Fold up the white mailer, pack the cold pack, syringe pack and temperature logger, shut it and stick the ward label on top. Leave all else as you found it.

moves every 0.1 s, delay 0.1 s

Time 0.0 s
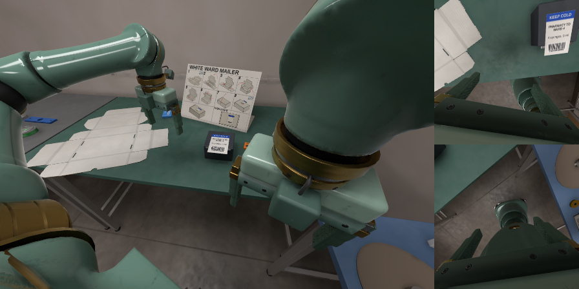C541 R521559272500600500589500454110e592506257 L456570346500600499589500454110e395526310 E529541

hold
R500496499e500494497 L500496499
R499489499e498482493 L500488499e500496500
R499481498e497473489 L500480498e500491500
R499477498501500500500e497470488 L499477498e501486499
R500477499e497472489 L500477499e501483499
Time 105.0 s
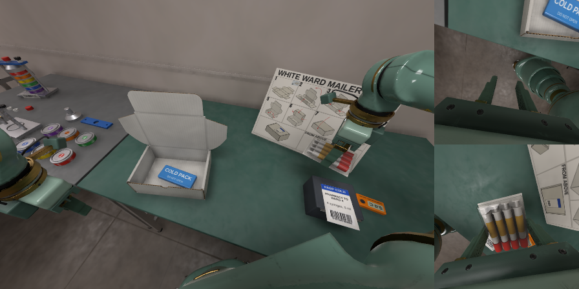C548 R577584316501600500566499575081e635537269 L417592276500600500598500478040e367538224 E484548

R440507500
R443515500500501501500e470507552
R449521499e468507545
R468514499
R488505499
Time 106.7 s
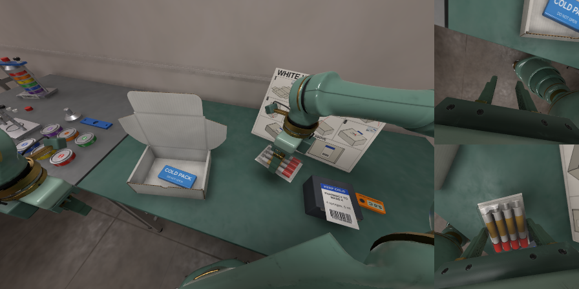C548 R546592315500600500567500574081e616542299 L416592276500600500598500478040e366538224 E484548

B508537471
B510546464
B511551459
B511553457
B511553457
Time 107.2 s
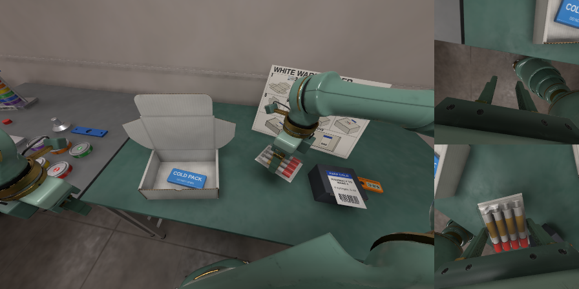C548 R546592315500600500567500574081e619542302 L417592276500600500598500478040e370538222 E484548

B511549461
B509542467
B506532475
B504519485
hold
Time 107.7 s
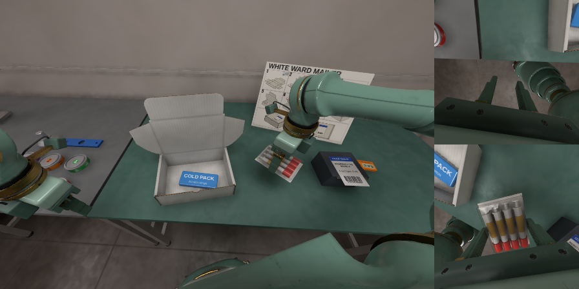C548 R546592315500600500567500574081e618542299 L417592276500600500598500478040e368538224 E484548

R502500500
hold
hold
hold
hold
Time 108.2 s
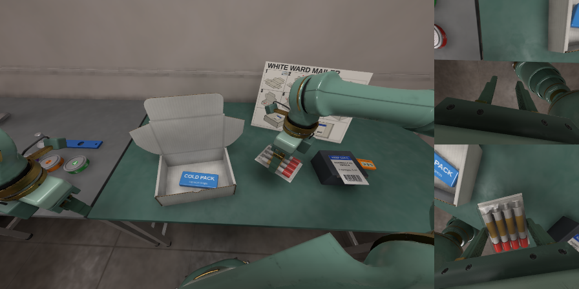C548 R546592315500600500567500574081e618542299 L417592276500600500598500478040e367538224 E484548

hold
R475501500500507500500
R449503500500515500500
R439504501500517500500
R440503501501517501500
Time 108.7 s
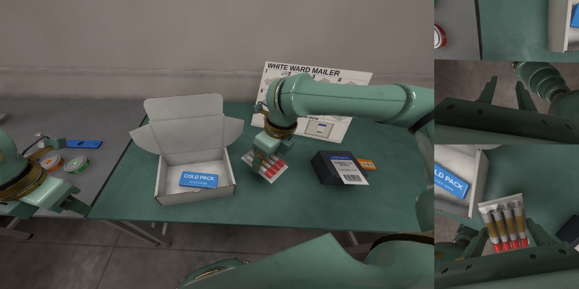C548 R532593314501600500577500564081e608543308 L417592276500600500598500478040e367538224 E484548

R441503500501517501500
R441503500500517501500
R439503501500517501500
R439504500501517501500e440500513
R440503500501517501500e440501507
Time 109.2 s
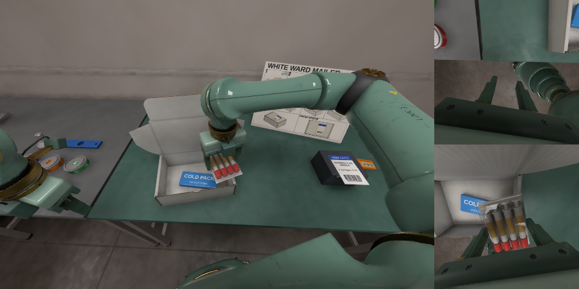C548 R499595313501600499593499536081e575540323 L417592276500600500598500478040e367538224 E484548

R445503500501516501500e446500502
R466501500501510502500e468499500
R488500500
hold
hold
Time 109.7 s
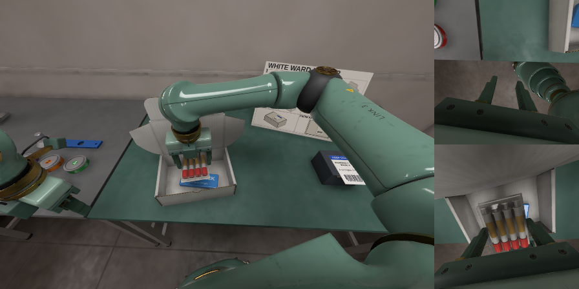C548 R481596313500600500598500518081e553540324 L417592276500600500598500478040e367538224 E484548

R496520503
R491540506500500499500
R494545505
R499541502
R501532499
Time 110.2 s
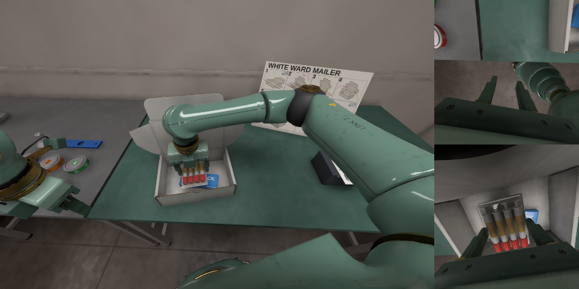C548 R478612314501600500598499518081e551549323 L417592276500600500598500478040e368538223 E484548

R501522499e501519496
R500511500
hold
hold
R501499500500501500515
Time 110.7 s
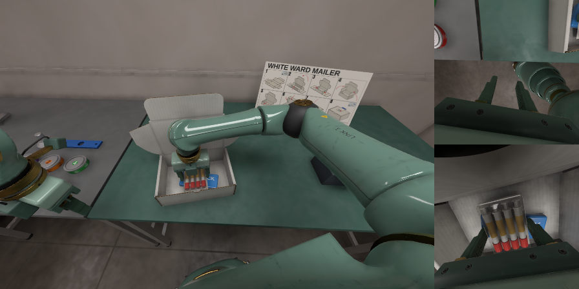C548 R478620315500600500598500518081e551557322 L417592276500600500598500478040e367538224 E484548

hold
R500497499
R500491499
R500470500
R502451500500499500500
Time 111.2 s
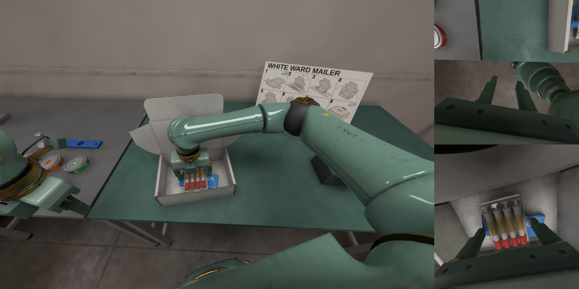C548 R478617314500600500598500517096e551556322 L417592276500600500598500478040e367538224 E484548

R512452499499497499500
R525463499498495499500
R542479500498491498500e538489501
R555491500498488498500e550499497
R561498499497487497500e555502492
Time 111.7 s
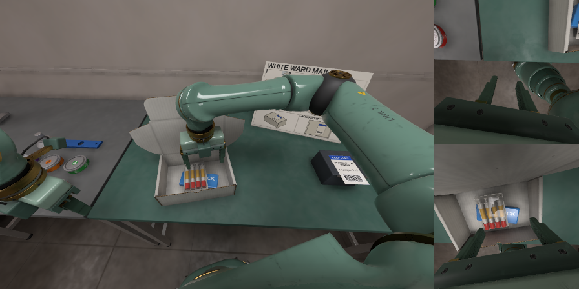C548 R492598315501600499596499528096e561541325 L417592276500600500598500478040e367538224 E484548

R563499499497487497500e556501487
R562500499497487497500e556502483
R562500499497487497500e556502478
R563500499497487497500e554501473
R563500499497487497500e550500469
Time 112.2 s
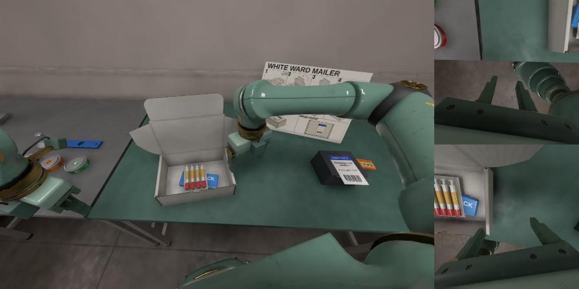C548 R525598316506600496586497550096e592543317 L417593276500600500598500478040e367538224 E484548

R563500499497487497500e549500464
R563500500498487497500
R562500501498487497500
R562500504497487497500
R562502508497487496500
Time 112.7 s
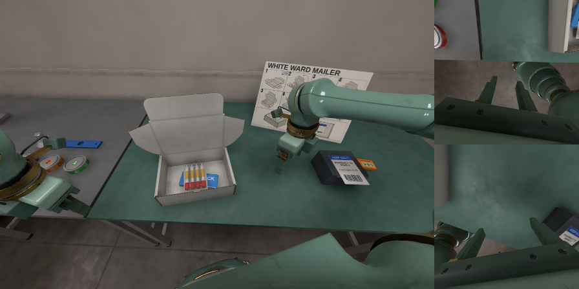C548 R559598318511599494571496570096e619543297 L417592276500600500598500478040e367538224 E484548

R561502512498487496500
R561503513498487497500
R562503515498487497500
R561502515498487497500
R561502515498487497500
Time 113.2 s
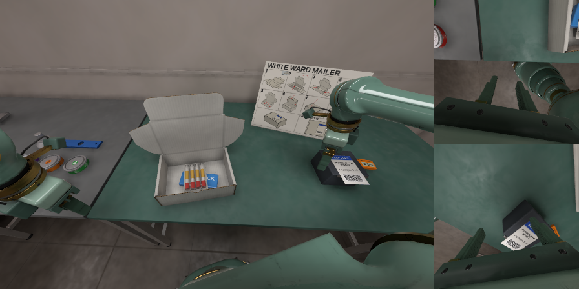C548 R592599326518598493552497585096e631540278 L417592276500600500598500478040e367538224 E484548

R561503515498487497500
R561503515498487497500
R561503515498487497500
R562502515499486497500
R562502515499486497500
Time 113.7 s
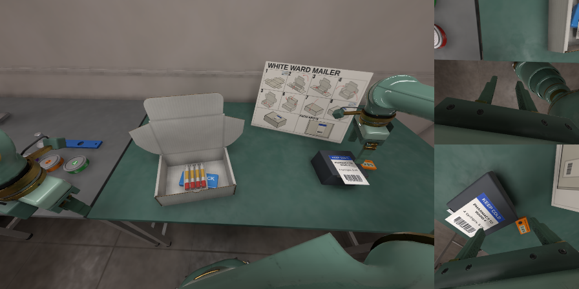C548 R624601336523597494530499595096e634538270 L417592276500600500598500478040e367538224 E484548

R557502514498488497500
R535502509499493498500
R513500503
R502499500501499499500
hold
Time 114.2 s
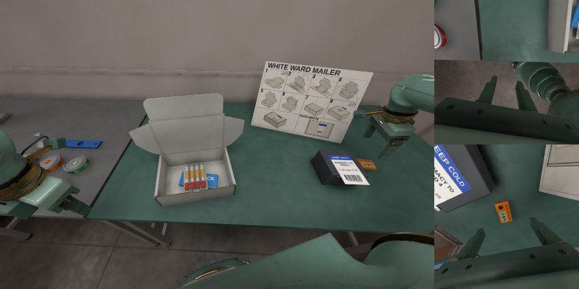C548 R643602341527596495516501599096e634539271 L417592276500600500598500478040e367538224 E484548

hold
hold
hold
R500499499
hold
R500499500
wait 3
R506519496502500510476
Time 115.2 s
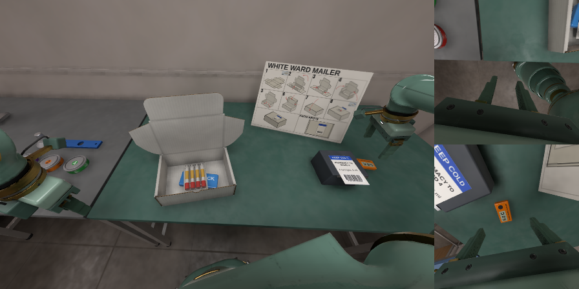C548 R643602341527596496516500599096e634539271 L417592276500600500598500478040e367538224 E484548

R512539493503500519500
R514543493504501518500
R510538496504501513500
R505530498502500508500
R502522499501500503500
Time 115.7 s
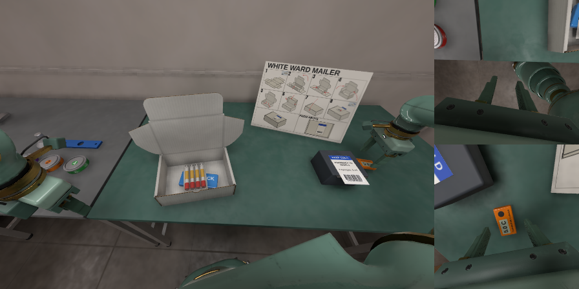C548 R648619339503600499516501599072e634540271 L417592276500600500598500478040e367538224 E484548

R501511499
R501503499
hold
hold
R500499500500500500465
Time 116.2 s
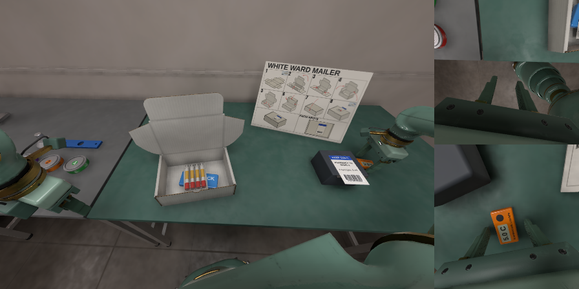C548 R648625339500600500516500599072e633541273 L417592276500600500598500478040e367538224 E484548

hold
hold
hold
R500497499
R499484499500500500495
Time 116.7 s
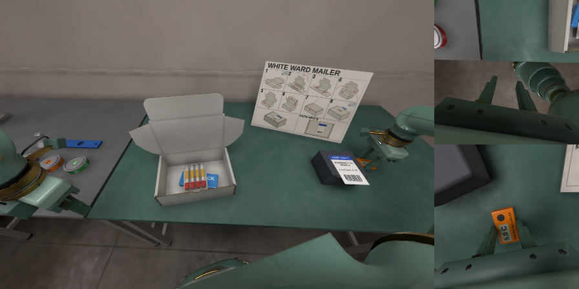C548 R648625339500600500516500599041e633541273 L417592276500600500598500478040e367538224 E484548

R497468499
R489458498500499500500
R480456497500498501500e505494484
R467459496500498501500e504496485
R457466495499497500500e503499487
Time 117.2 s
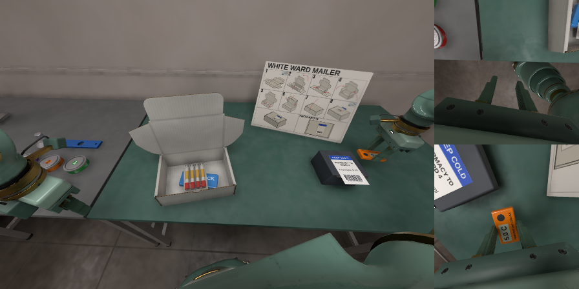C548 R644608338500600501515499599041e635538267 L417592276500600500598500478040e367538224 E484548

R450476493499496500500e501498493
R445486493499497501500
R442494493499497501500
R440498493499496501500
R439500492499496501500
